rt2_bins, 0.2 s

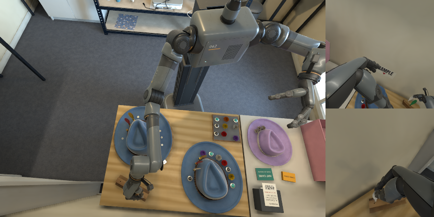R 705 -508 1037, 35 31 -88, 37 -91 -17, 0, tips 16 39 124, 24 51 125, 6 44 68, -13 40 60. L 499 76 1391, 20 -83 -52, -96 -27 5, 96, tips 17 13 122, 29 -106 123, 6 -107 125, -18 -107 121. Base. Camera 657 -420 1963, -38 10 -92, 17 98 4

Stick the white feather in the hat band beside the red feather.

0 111 126 140 128 128 128 255 128 128 128 128 128 128 128 128 127 128 129 128 128 128 128 128 128 128 0 128 128 128 128 128 128 128 128 128 128 128 128 128 128 128
